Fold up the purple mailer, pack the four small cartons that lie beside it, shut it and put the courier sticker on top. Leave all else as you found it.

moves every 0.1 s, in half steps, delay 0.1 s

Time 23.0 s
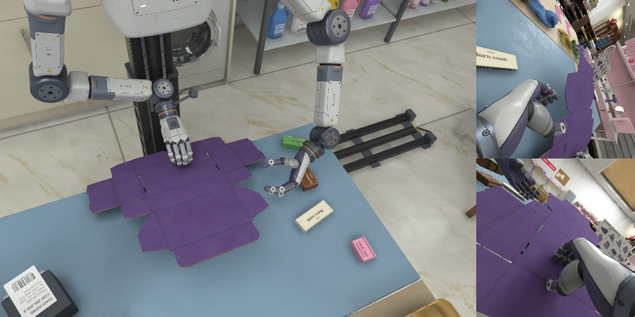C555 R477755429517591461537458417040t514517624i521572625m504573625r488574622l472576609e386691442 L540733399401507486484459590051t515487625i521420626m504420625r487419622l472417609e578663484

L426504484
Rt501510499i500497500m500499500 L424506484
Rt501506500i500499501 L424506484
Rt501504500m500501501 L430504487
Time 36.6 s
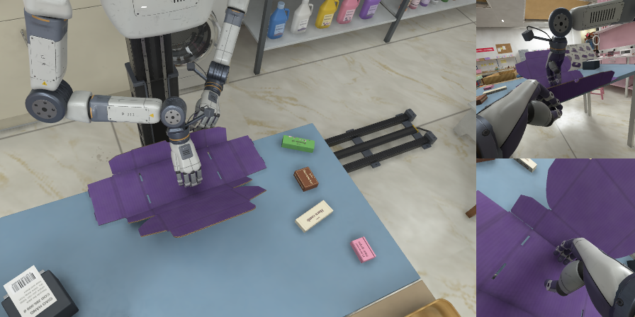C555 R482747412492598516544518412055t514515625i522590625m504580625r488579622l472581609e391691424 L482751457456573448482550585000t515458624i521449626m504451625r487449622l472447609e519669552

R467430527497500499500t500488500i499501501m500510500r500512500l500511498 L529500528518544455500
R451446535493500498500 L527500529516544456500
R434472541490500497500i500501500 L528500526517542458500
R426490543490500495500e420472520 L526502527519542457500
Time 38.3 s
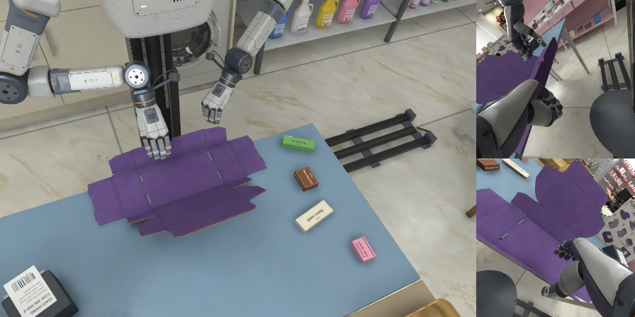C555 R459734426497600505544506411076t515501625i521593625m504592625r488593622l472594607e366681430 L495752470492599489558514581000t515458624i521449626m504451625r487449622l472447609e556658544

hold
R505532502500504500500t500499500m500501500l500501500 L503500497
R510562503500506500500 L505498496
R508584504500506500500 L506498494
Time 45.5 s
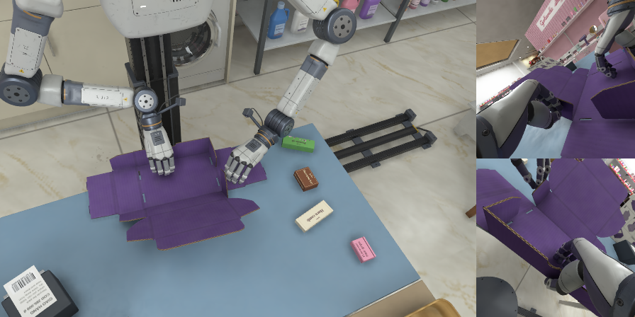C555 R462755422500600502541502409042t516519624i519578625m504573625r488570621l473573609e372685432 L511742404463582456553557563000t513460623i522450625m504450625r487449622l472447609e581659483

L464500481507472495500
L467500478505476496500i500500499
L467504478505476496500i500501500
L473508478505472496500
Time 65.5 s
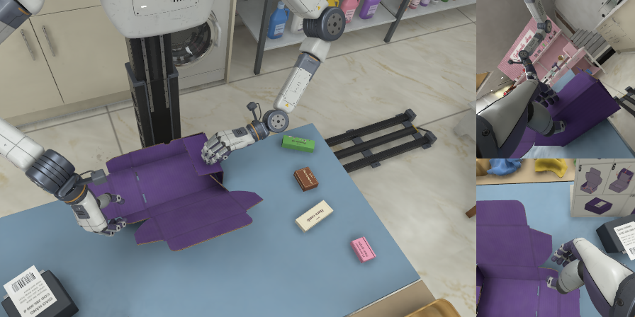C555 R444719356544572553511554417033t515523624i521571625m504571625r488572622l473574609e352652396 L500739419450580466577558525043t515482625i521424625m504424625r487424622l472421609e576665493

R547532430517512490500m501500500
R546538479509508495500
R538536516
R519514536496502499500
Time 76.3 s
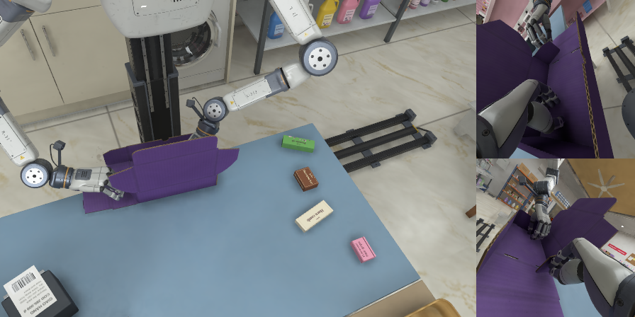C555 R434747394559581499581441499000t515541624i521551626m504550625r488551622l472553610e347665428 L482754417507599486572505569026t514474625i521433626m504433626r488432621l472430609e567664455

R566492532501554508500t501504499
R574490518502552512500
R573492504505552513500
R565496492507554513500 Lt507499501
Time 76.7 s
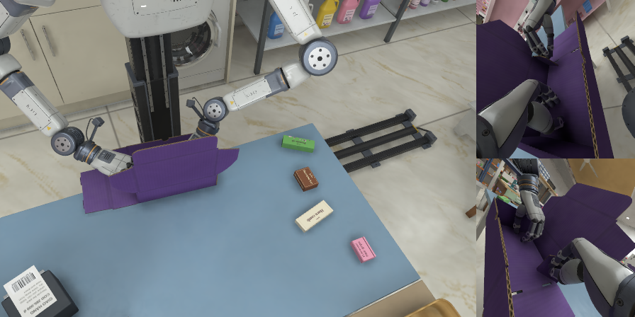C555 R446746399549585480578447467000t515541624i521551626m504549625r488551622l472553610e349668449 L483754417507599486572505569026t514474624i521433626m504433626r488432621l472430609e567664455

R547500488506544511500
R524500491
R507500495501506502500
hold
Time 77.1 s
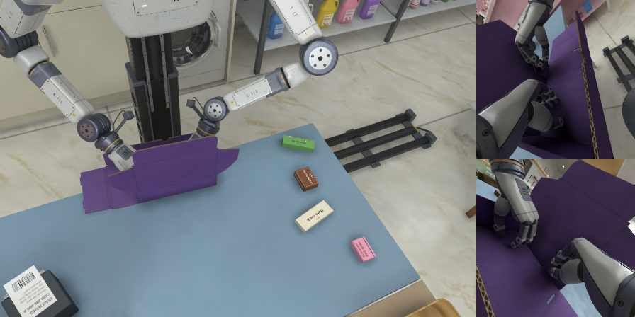C555 R454746398538588472571453447000t515541624i521551626m504550625r488549621l472553610e360675465 L483754417507599486572505569025t515473624i521433626m504433626r488432621l472430609e567664455

R498482501 Lt507501500
R497448510i500497499
R483428523501496504500
R460432538503486509500
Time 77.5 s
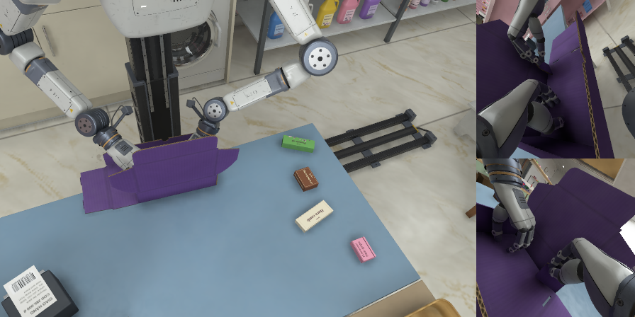C555 R453739399538588472571453447000t515541624i521551626m504550625r488550622l472553610e358673465 L483754417507599486572505569026t515474624i521433626m504433626r488432621l472430609e567664455

R431454552508476516500t500503499
R407480561511466524500
R397498569514462527500
R400506572511462526500
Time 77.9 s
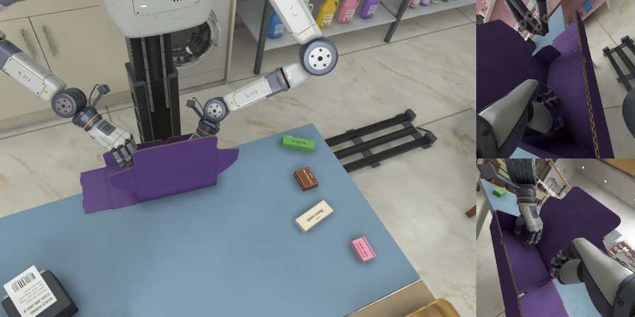C555 R438731411529594483585466460000t515541624i521551626m504550625r488551622l472553610e339655456 L483754417507599486572505569026t515474624i521433626m504433626r488432621l472430609e567664455

R411506578510468522500 Lt507500501
R426506584508474516500
R438518582507480513500
R447538572506484511500t501504499 Lt506499501
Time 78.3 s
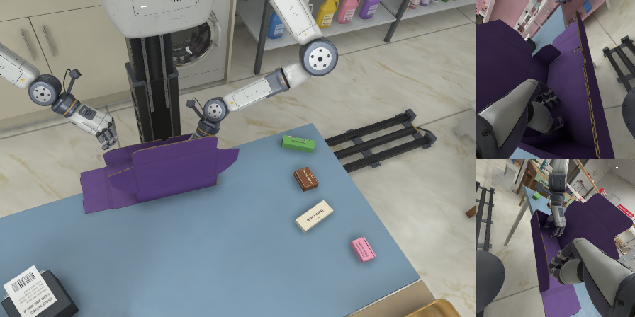C555 R422732425520598494595479476000t515541624i521551626m504550625r488551622l472553610e329635446 L483754417507599486572505569026t515474624i521433626m504433626r488432621l472430609e567664455

R464562549503488509500
R483586519502494506500
R496582499
R501546496 Lt507500501
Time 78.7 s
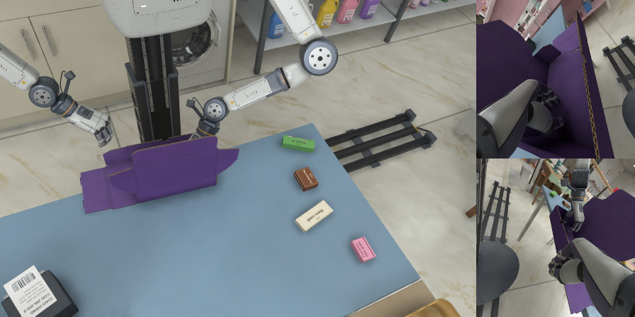C555 R414746436514599497598486483000t515542624i521551626m504550625r488551622l472553610e330638449 L483754417507599486572505569026t515474625i521433626m504433626r488432621l472430609e567664455

hold
hold
hold
R504498469500498500500
R506496440501494497500 Lt506500500
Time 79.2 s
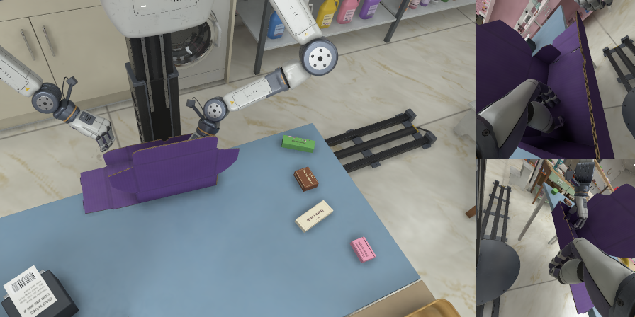C555 R414749436514599497598486483000t515542624i521551626m504550625r488551622l472553610e332642449 L483754417507599486572505569026t515473625i521433626m504433626r488432621l472430609e567664454

R509496423501488497500
R512498426501486497500
R521496429499484498500 Lt506501500
R533494437501482496500
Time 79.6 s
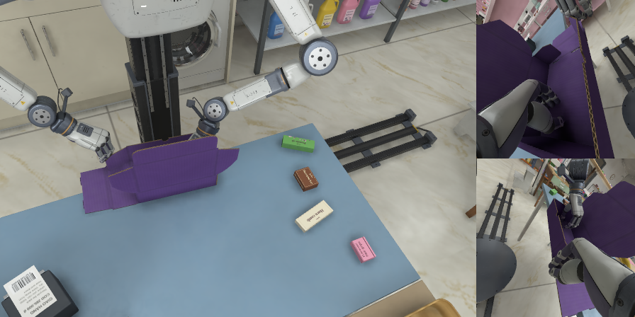C555 R416749423515599499598485490000t515542624i521551626m504550625r488550622l472553609e332642432 L483754417507599486572505569026t515474625i521433626m504433626r488432621l472430609e567664455

R544494444500478494500
R553494451501476491500e533514420
R561492463502472487500e536520434
R564492477501468485500 Lt507500501
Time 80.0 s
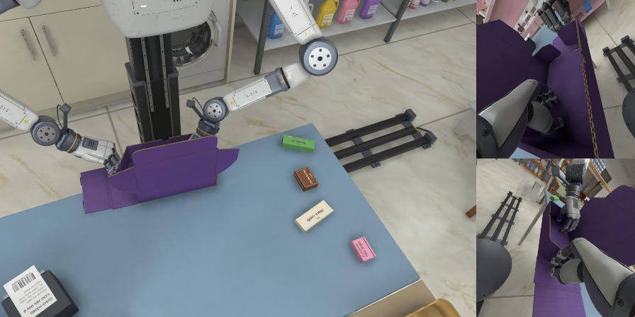C555 R424747412520598501598480504000t515542624i521551626m504550625r488551622l472553609e338644414 L483754417507599486572505569026t515474624i521433626m504433626r488432621l472430609e567664455

R566496495502466487500
R567500514502466489500
R557502529504468492500
R546502539502474495500
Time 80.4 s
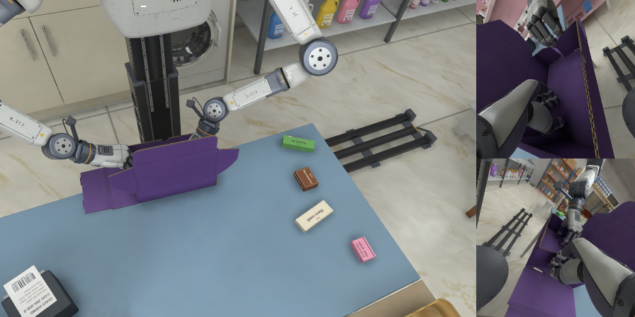C555 R437746411528596507592471526000t515542624i521551626m504550625r488550622l472553609e346649403 L483754417507599486572505569026t515474624i521433626m504433626r488432621l472430609e567664455

R534502543501478497500
R529502545502482499500
R514502527500490500500t500503498
R506500511500496500500i500498499
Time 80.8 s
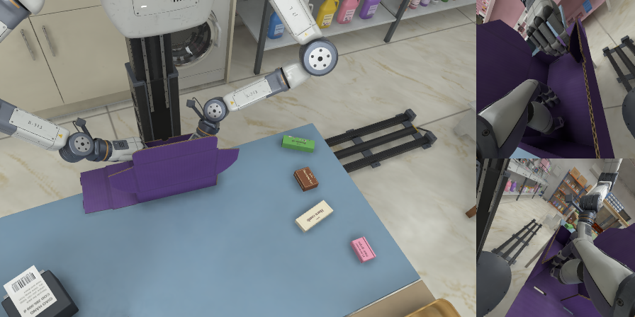C555 R445747420528595513586469541000t515541624i521551626m504550625r488551622l472553609e352653398 L483754417507599486572505569026t515474624i521433626m504433626r488432621l472430609e567664455

hold
R501494497
R503464490
R500432483504504499500
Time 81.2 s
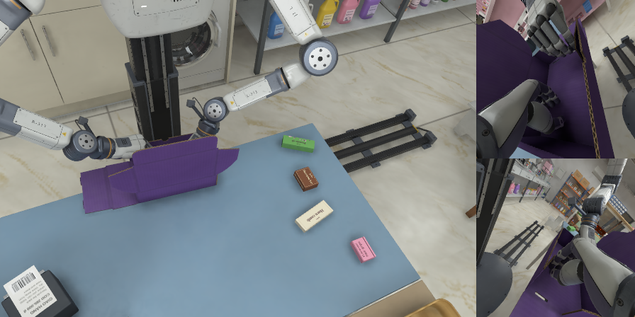C555 R446746422528595514585469542000t514541624i522551625m504550625r488551622l472553609e353653397 L483754417507599486572505569026t515474624i521433626m504433626r488432621l472430609e567664455

R482424479514518493500
R458440483527532486500
R441468485532540482500
R438488486534542482500i499497499
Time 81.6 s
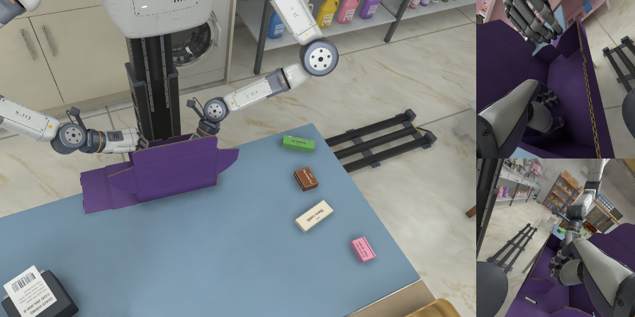C555 R443733419534592519588462529000t515541623i522551625m504550625r488551622l472553609e345644400 L483754417507599486572505569026t516474624i521433626m504433626r488432621l472430609e567664454

R436500487536546481500t501504500 Lt506500501
R433502486537550478500 Lt506500500
R430502487539552478500
R430502487539552478500t501504499
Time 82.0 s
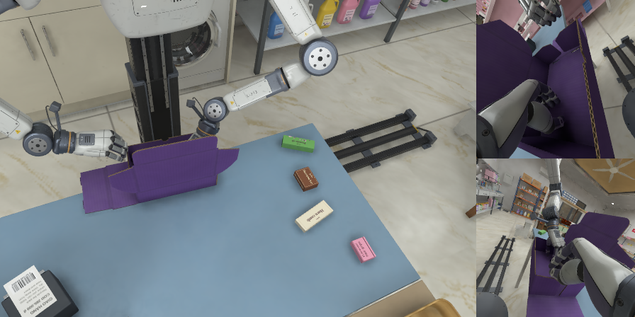C555 R432731417550582527586449496000t514541624i521551625m504550625r488551622l472553609e337641412 L483754417507599486572505569026t515474625i521433626m504433626r488432621l472430609e567664455

R428504489539552478500
R429506491539552478500i500497499
R432512494539550480500
R435518498539550480500 Lt506500501
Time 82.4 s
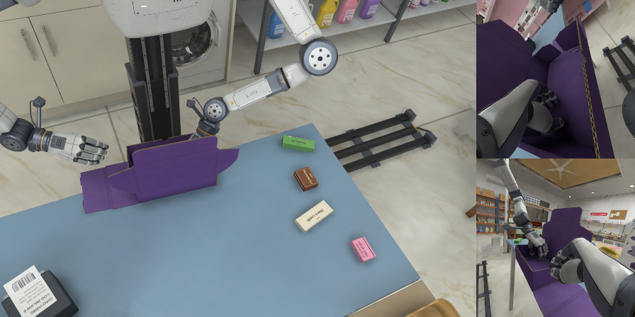C555 R417730415573563525565444449000t515542624i521552626m504550625r488551622l472553609e335641420 L483754417507599486572505569026t515474624i521433626m504433626r488432621l472430609e567664455

R437524501539552480500
R438532505539552480500
R441540508539550480500
R444546509541552477500
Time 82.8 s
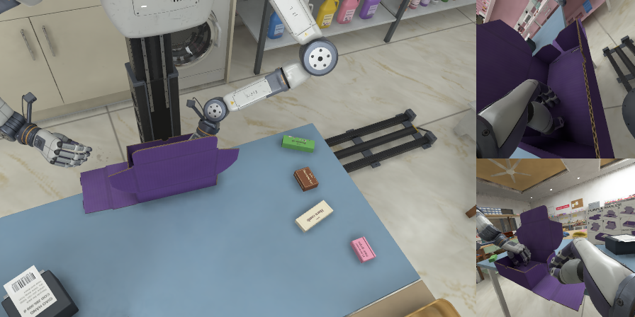C555 R405733414588546512534456417000t515542624i521552626m504550625r488551622l472553609e335647429 L483754417507599486572505569026t515474624i521433626m504433626r488432621l472430609e567664455

R447550512541552477500
R450554514539552480500
R453564512538550482500e533550550
R461578510538548482500
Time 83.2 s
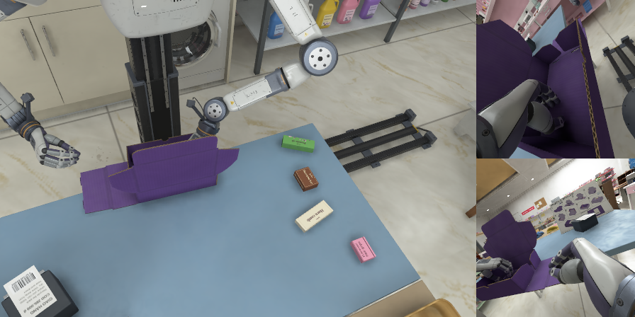C555 R395742416594532490497479402000t515542624i521552626m504550625r488551622l472553609e339656441 L483754417507599486572505569026t515474624i521433626m504433626r488432621l472430609e567664455

R481596500529536485500 Lt505500501
R503606490514520493500
R514582486506508498500
hold
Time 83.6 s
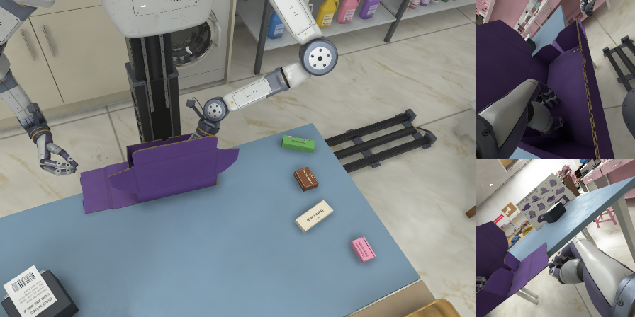C555 R390759415593525473472499404000t515542624i521552626m504550625r488551622l472553609e352671449 L483754417507599486572505569026t515474625i521433626m504433626r488432621l472430609e567664455

R501510497
hold
hold
hold
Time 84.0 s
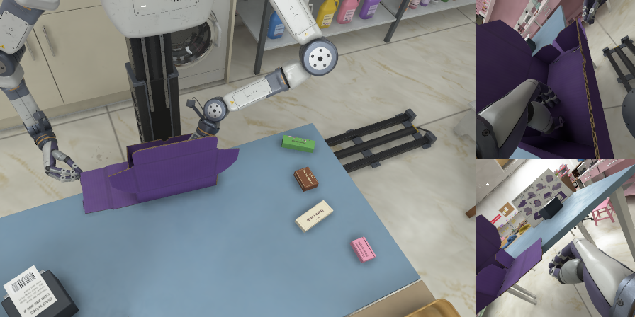C555 R392764415593525472471500404000t515542624i521552626m504550625r488551622l472553609e357676449 L483754417507599486572505569026t515473625i521433626m504433626r488432621l472430609e567664455

hold
hold
Lt506501500
hold
R501502497
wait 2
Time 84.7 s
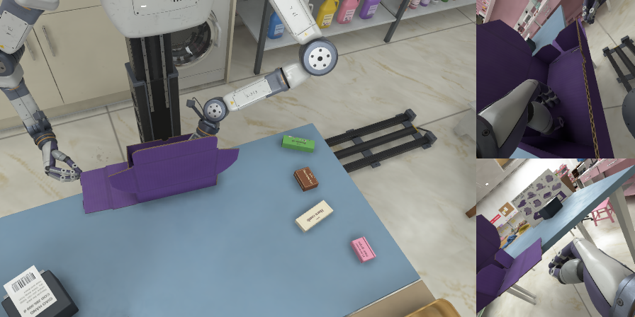C555 R392765415593526472471500404000t515542624i521552626m504550625r488551622l472553609e357676449 L483754417507599486572505569026t515474624i521433626m504433626r488432621l472430609e567664455

R514500493
R529500485
R538500482
R536498483
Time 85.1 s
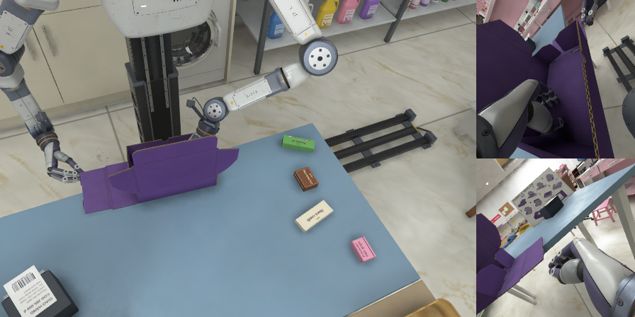C555 R395765413593525472471500404000t515542624i521552626m504550625r488551622l472553609e357676448 L483754417507599486572505569026t515474624i521433626m504433626r488432621l472430609e567664455

R525490487 Lt507500501
R514478491497498503500
R507452495486488514500
R505432496473478525500t500503499
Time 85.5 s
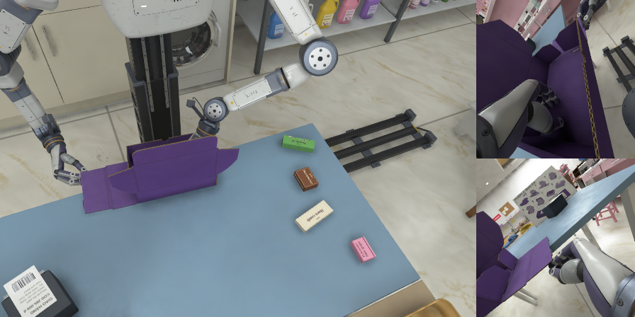C555 R400762411592526472471499404000t515542624i521552626m504550625r488551622l472553609e355674448 L483754417507599486572505569026t515474624i521433626m504433626r488432621l472430609e567664455

R505430496465470527500t500501499i500499500m500501500r500502500l500501500
R509442497462466524500t500497499i500504500m500505500r500505500l500505500
R514452497459464521500t500494500i500508500m500507500r500507500l500507500
R516456497458462519500t500494500m500506500r500506500
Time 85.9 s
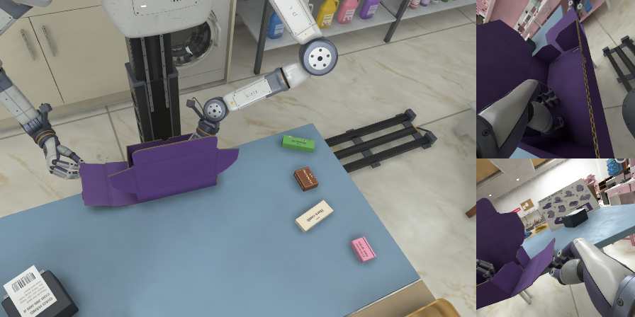C555 R401750411591537482492475404000t514541624i521552626m504552625r488553622l472555609e344663443 L483754417507599486572505569026t515474624i521433626m504433626r488432621l472430609e567664455

R517460494460462519500t501494501i500508500m500506501r500506500l500505500
R518462491459462517500t501494500i500508499m500506500r500506500l500506500 Lt506500501
R522468490459460515500i499508499e490478453
R525472487459460510500t500495500i499509500m500505500r500505500l500505500
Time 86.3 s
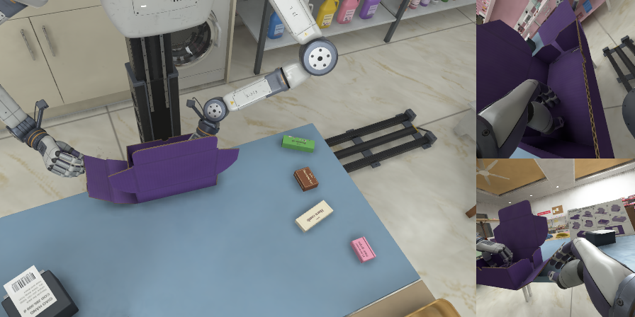C555 R405742410588546494521449417012t515533624i521561625m504560625r488561622l472563609e340657436 L483754417507599486572505569026t515474624i521433626m504433626r488432621l472430609e567664455

R526474484459460510500i500507500
R526476484459458510500t500495500i500507500m500505500r500504500l500504500
R531476485459458510500m500503500r500503500l500503500
R534476482460458508500t500496500i500506501m500504500r500504500l500504500
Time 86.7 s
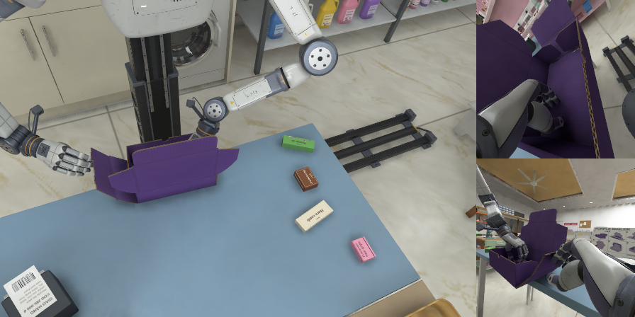C555 R410737409585553504546431444024t515528624i520569624m504566625r488566622l472568609e339653427 L483754417507599486572505569026t515474625i521433626m504433626r488432621l472430609e567664455

R539478480462458505500i501504501
R545482478462458505500t500496500i501506501m500504500r500504500l500504500
R553484475460458506500
R557484475462460505500t500495500i500506500m500504500r500504500l500505500
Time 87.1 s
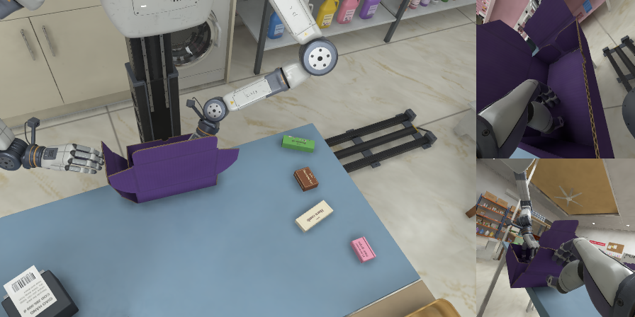C555 R417732405579560512561423482033t515524624i521574625m504570625r488571622l473572610e339650419 L483754417507599486572505569026t515474625i521433626m504433626r488432621l472430609e567664455

R567492478471470502500m500503500r500503500 Lt505500500
R575502484484482502500t500495500i500505500m500504500r500504500l500505500
R578518491494494508500m500503500r500503500
R571530498496500518500t500499500i500501501m500501500r500501500l500501500
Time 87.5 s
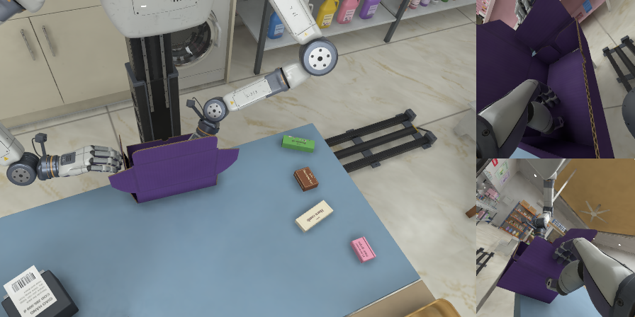C555 R428731402575564516563423511042t515520624i521578625m504574625r488574622l473577610e343652412 L483754417507599486572505569026t515474624i521433626m504433626r488432621l472430609e567664455

R553530500482492515500
R535526498468480511500t500501500i500497500m500499500r500499500l500498500
R525526498468484524500t500503500i500499500
R520528501475494543500t501509499i500495499m500498499r500498500l500497500
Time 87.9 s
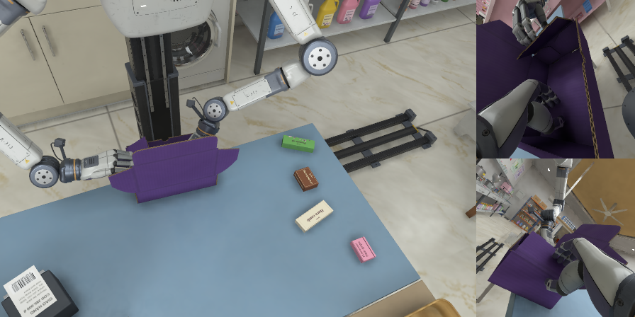C555 R441737401567573512569432525045t515518624i521580626m504576625r488576622l473578610e347656410 L483754417507599486572505569026t515474624i521433626m504433626r488432621l472430609e567664455

R512528504481504554500t501518497i499491499m500495499
R510526505483508553500t501518496i499491498r500496500l500497500
R508524504485508541500t502507499i500495500
R508524504490506531500t502498501i500499500m500498500
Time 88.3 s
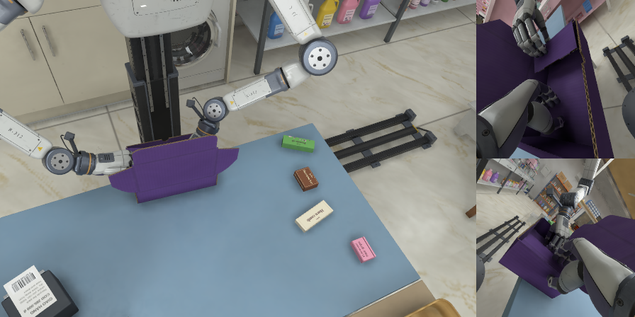C555 R443742402540592500586462534032t514528623i521575625m504574625r488574622l473575610e347650403 L483754417507599486572505569026t514474624i521433626m504433626r488432621l472430609e567664455

R509524501494504524500t503497501i500501500
R507522502495502521500i500502500
R503522501495502521500t501504500i500498500m500498500r500498500l500497500 Lt506500501
R498524501495504521500i500498500
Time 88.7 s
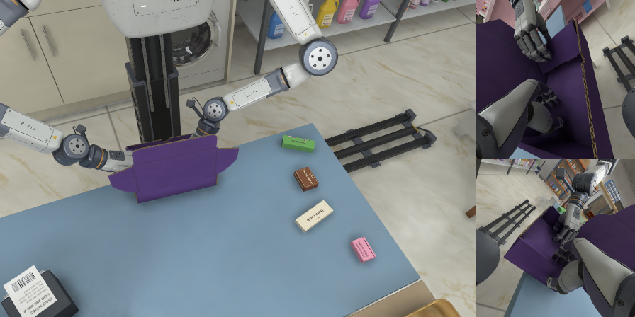C555 R444746402523597492592481534036t516523624i521575625m504573625r488571622l473574610e353646391 L483754417507599486572505569026t514473624i521433626m504433626r488432621l472430609e567664455

R495524498495504521500r500498500
R493522498492502518500t500506499i500498500m500497500r500498500l500498500
R492520496492502513500t500506499i500496500m500497500
R490514497494502508500t500507499i500495500m500496500r500498500
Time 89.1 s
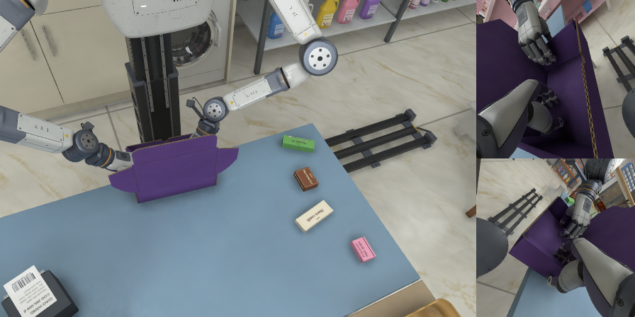C555 R443749402510599487595495532030t516527624i521573625m504571624r488569622l473571610e366641377 L483754417507599486572505569026t515473624i521433626m504433626r488432621l472430609e567664455

R490510495496500506500t500507499i500495500m500496500r500498500l500498500
R490506497t500507498i500495499m500495499r500497500l500497500
R492504496t500507498i500494499m500494499r500497500l500497500 Lt506501501
R490502495t500507498i500493498m500493498r500497499l500497500
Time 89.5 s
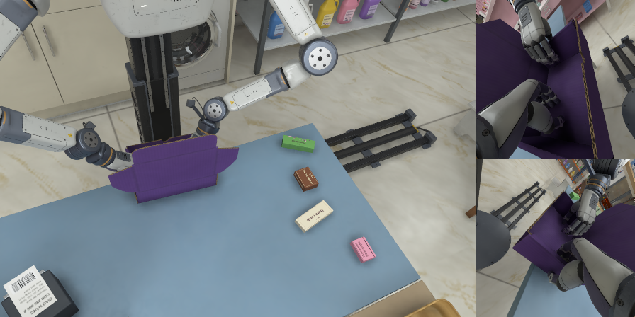C555 R441751401506598483595499532021t516533623i521569625m504568625r488567622l473569610e369641375 L483754417507599486572505569026t515473624i521433626m504433626r488432621l472430609e567664455

R489502493t500507498i500492498r500496499
R487502494t500509498i500491498m501492498
R490500495t500510497 Lt504504501
R492496496t500511496i500491498m500492498 Lt503506501
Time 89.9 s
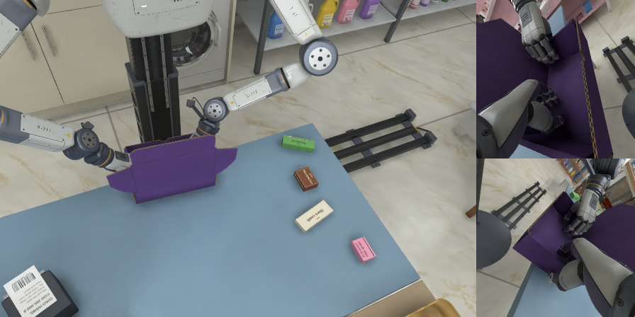C555 R440751401506598483595500532019t515534623i521568625m504567625r487566622l473566610e368640376 L482754417507599486572505569022t516470624i521433626m504433626r488432621l472430609e567664455

R497494497t500513496i500490498m500491498r500497499l500499500 Lt503507501
R499490498t500514495m500491497r500497499 Lt502509502
R499490498t500515495i500489498r500496499l500498500 Lt501510502
R499488498t501517494i499489497m500491497e492492501 Lt501511502
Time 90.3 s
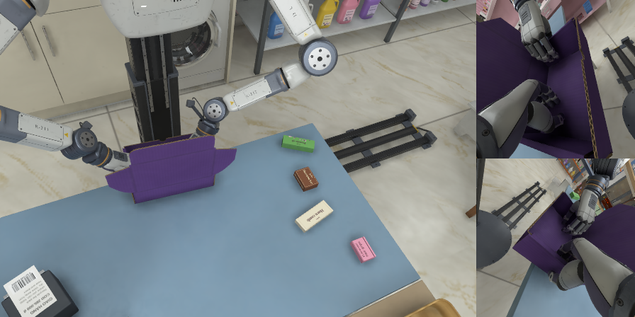C555 R439750401506598483595500532016t515535623i521566625m504566625r487565621l473565610e367639376 L482754417506599486572505569021t517469623i521433625m504433626r488432621l472430609e567665455

R499490498t501518494i499489497m500490497e491494503 Lt501511502
Rt501519493i499488496r501497499l500498500e494496502 Lt500512502
Rt501519492i500488496m501490496r501496499 Lt500512502
Rt501520492i500488496m501490496l500498500 Lt500512502i500498501
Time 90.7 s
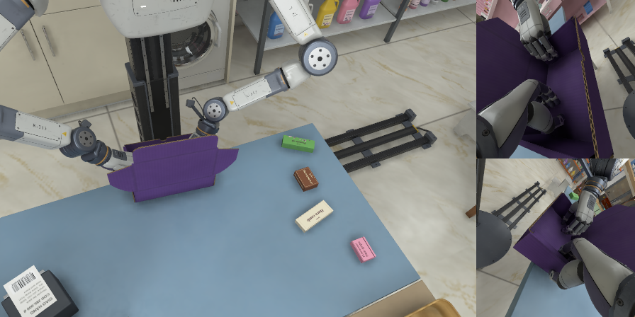C555 R439748401506598483595500532010t515538622i521563624m503563625r487563621l473563610e366638376 L482754416506599486572506569022t517471624i521434625m504433626r488432621l472430609e567665455

Rt501519492l500498500 L508518504500500500500t500512502i500497501
Rt500515494i499494498m500493498 Lt500513502
Rm500494498 Lt500513502i500496501
Rt501518492i500493498m500493497 Li500495501
Rt501521490i500491497m501492496 Lt500514502i501495501
Rt501520491m501492497 L508514504t500515502i501494501m500499500r500499500l500499500
Rt500516493i500494498m500494497 L503496503500504500500i501493501
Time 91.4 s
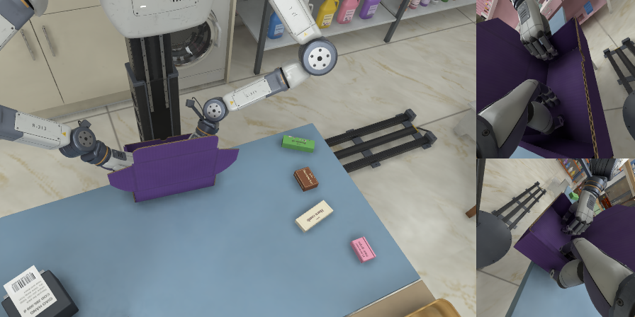C555 R439748401506598483595500532005t515540622i521559624m504559624r488560620l473561610e366638376 L482754416506599486572506569023t516471624i520435625m504433626r488432621l472430609e567665455

Rt500513495i500496499m500494498 L497472503500508500500t499516502i501492501
Rt500511496i500497499m500495498 L490448501498510501500i500497500l500499500e512468474
R499500498t499507497i500498499r499500500 L490434501500510500500t500494500i500502500
R508502482t499503499i499500500m500497498 L492430501500506500500t500489499
